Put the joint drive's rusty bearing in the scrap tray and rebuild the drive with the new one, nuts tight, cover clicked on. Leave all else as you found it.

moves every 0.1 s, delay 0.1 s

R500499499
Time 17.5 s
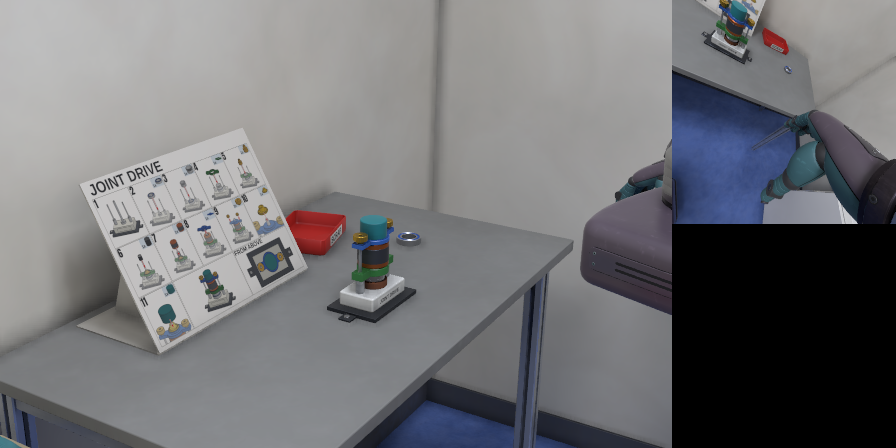C520 R629642631500600500438500578096t515488623i521606624m504606625r487607622l472604602e672517569

B502497502
B506490507
B511480514
R500501502 B517469521
B523460527
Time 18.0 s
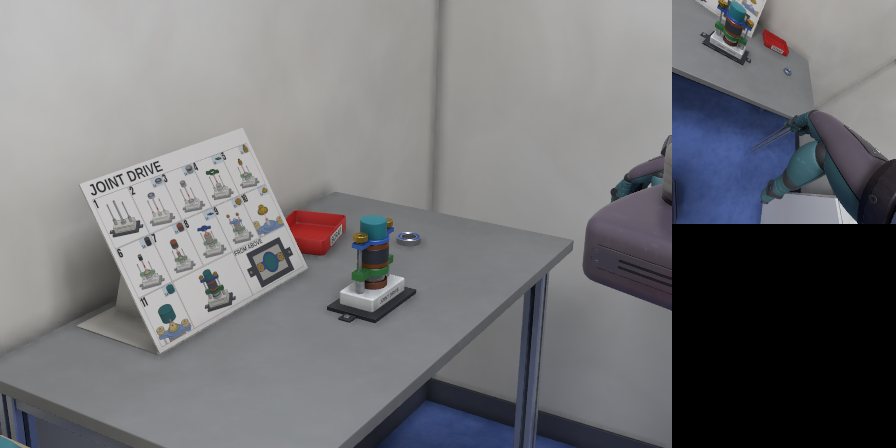C520 R628642636500600500436500577096t515488623i521606624m504606625r487607622l472604602e672517574

B528453532
B532447536
B534443539
B536440541
B536440541
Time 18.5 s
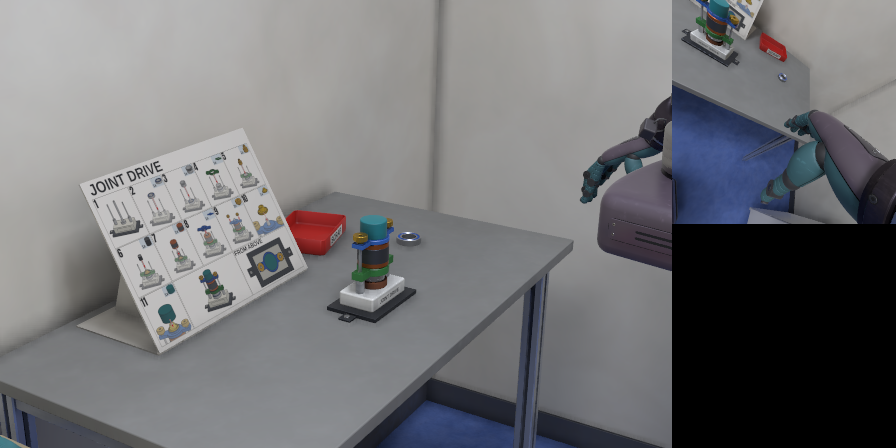C520 R623642665500600500427500568096t515488623i521606624m504606625r487607622l472604602e675517606

B535442540
B533446538
B530450535
B525456530
B520465524
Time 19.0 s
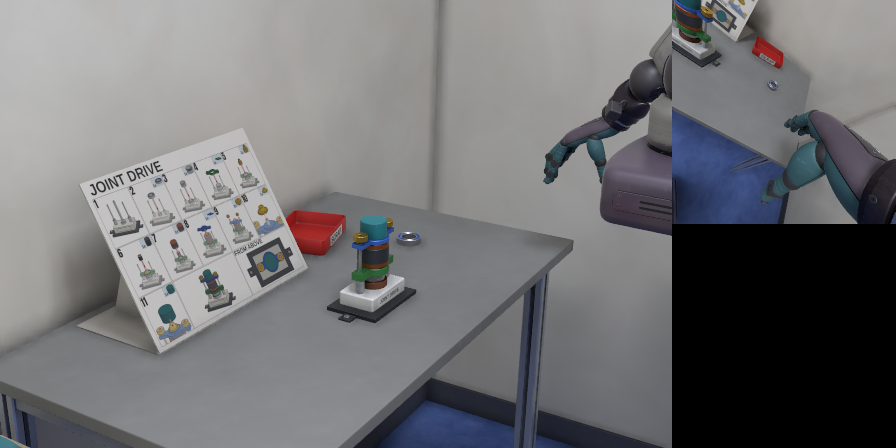C520 R614642695500600500418500558096t515488623i521606624m504606625r487607622l472604602e672517644

B515474518
B509484511
hold
hold
hold
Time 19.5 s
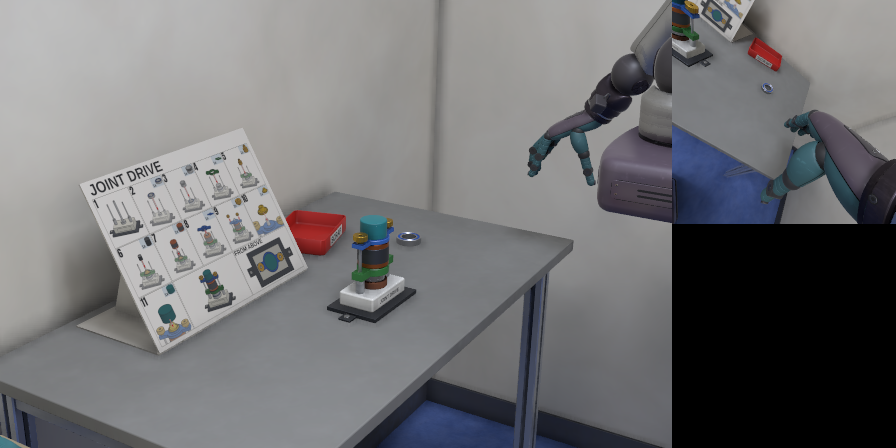C520 R610642705500600500416500554096t515488623i521606624m504606625r487607622l472604602e670517660

hold
hold
hold
hold
hold
hold
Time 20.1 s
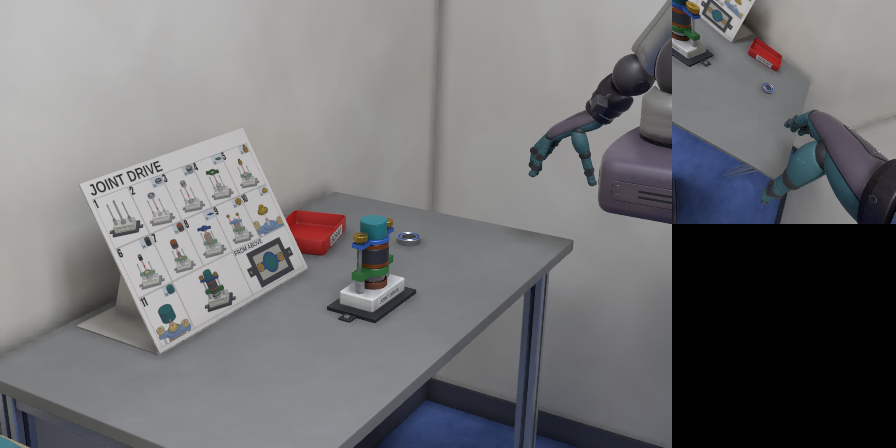C520 R610642704500600500416500554096t515488623i521606624m504606625r487607622l472604602e670517660

R500499499
hold
Re495498497
hold
Re489497494
Re487497493
Re485497492
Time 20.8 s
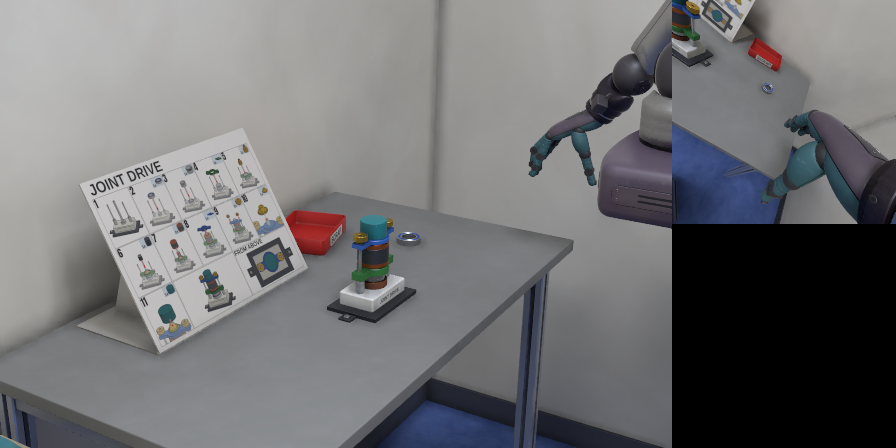C520 R610642704500600500416500554096t515488623i521606624m504606625r487607622l472604602e669516659

Re485497491
Re484498490
Re483499488
R500499499e481499486
Re480500485
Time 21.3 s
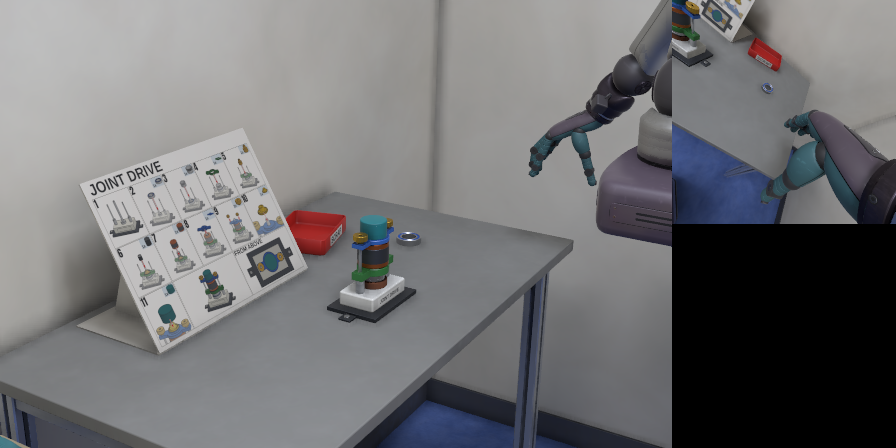C520 R610642704500600500416500554096t515488623i521606624m504606625r487607622l472604602e663515655

Re479502484
Re480504482
Re480505481
Re481507480
Re481508479
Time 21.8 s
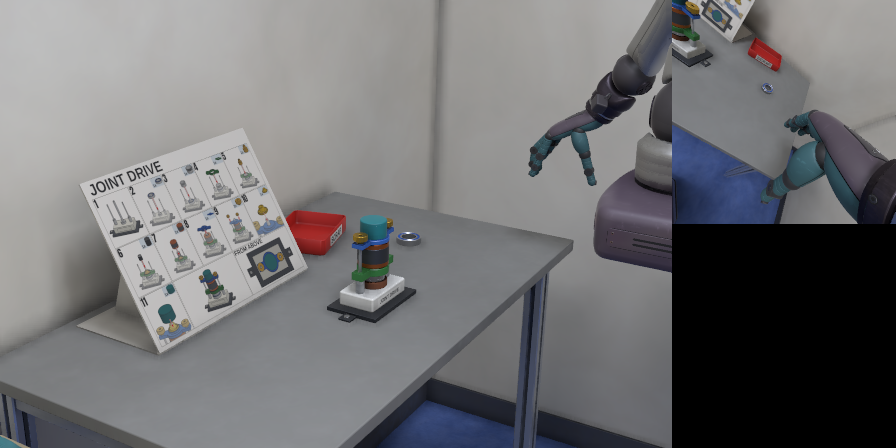C520 R610642704500600500416500554096t515488623i521606624m504606625r487607622l472604602e655516648

Re482510478
Re483512478
Re484513478
Re486514478
Re487515478
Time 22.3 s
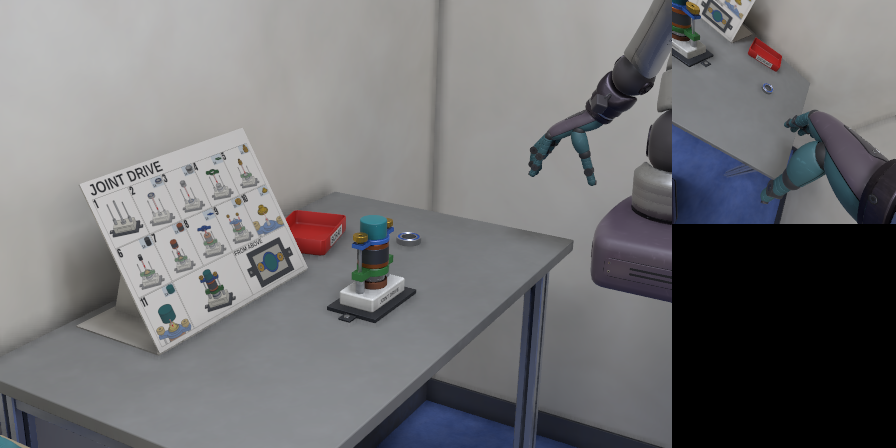C520 R610642704500600500416500554096t515488623i521606624m504606625r487607622l472604602e647521640

Re488517479
Re488518479
Re489519479
Re490520479
Re491521480
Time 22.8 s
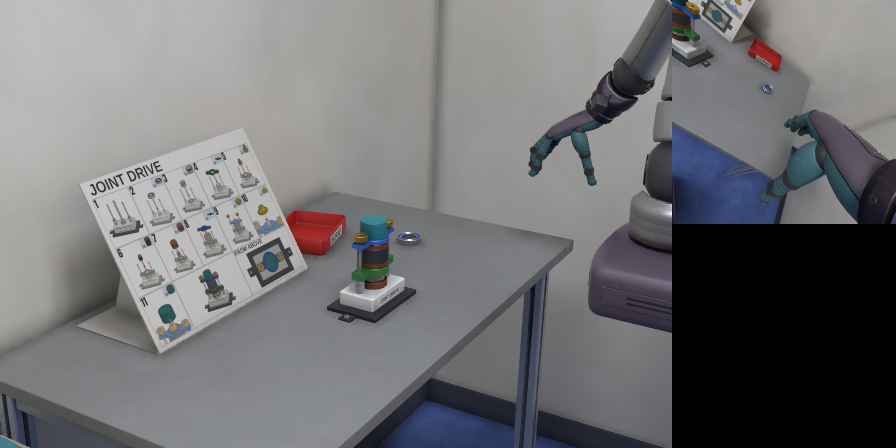C520 R610642704500600500416500554096t515488623i521606624m504606625r487607622l472604602e642527631

Re491521481
Re492521482
Re493522483
Re493522483
Re494523484
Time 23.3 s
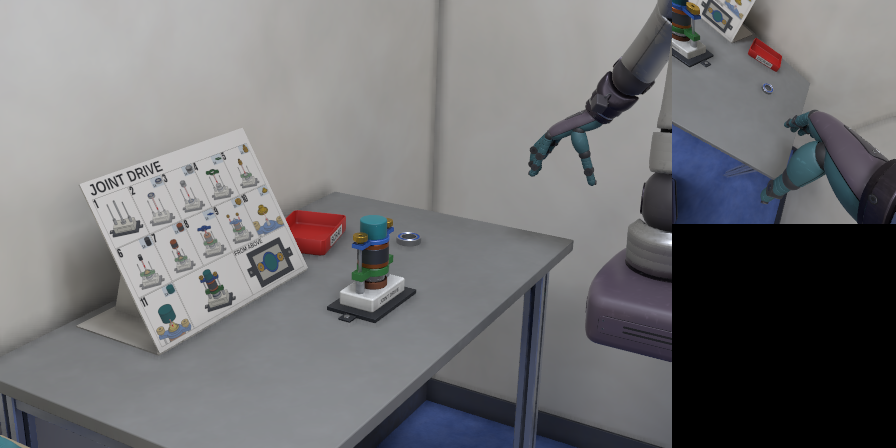C520 R610642704500600500416500554096t515488623i521606624m504606625r487607622l472604602e638536623

Re494523484
Re494524485
Re494524486
Re495524487
Re496522489
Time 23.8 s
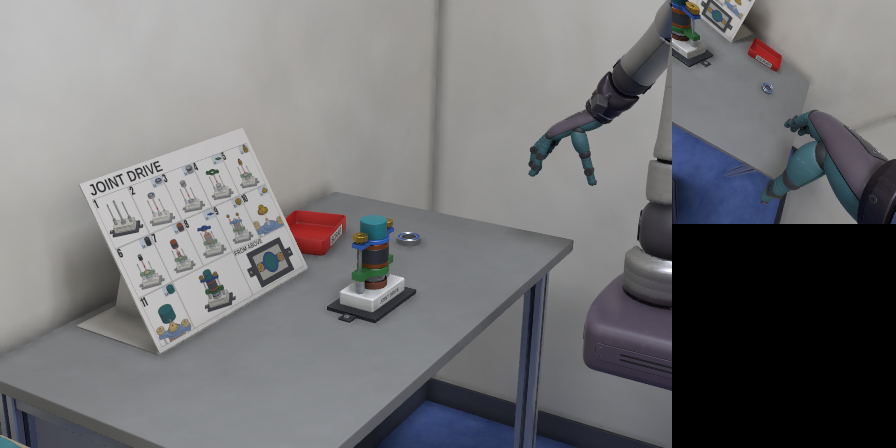C520 R610642704500600500416500554096t515488623i521606624m504606625r487607622l472604602e636546616

Re497520491
Re497517492
R501501500e498515494
Re498512495
Re499510496
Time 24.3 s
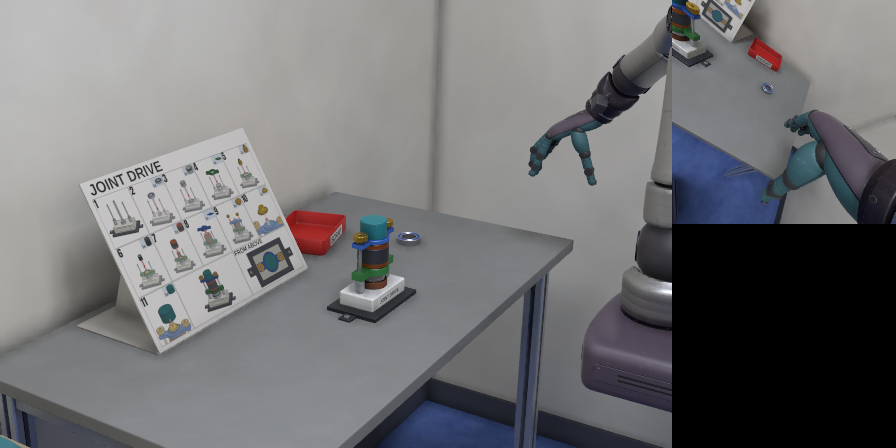C520 R610642704500600500416500554096t515488623i521606624m504606625r487607622l472604602e634554612

hold
Re499507498
hold
hold
R500500499
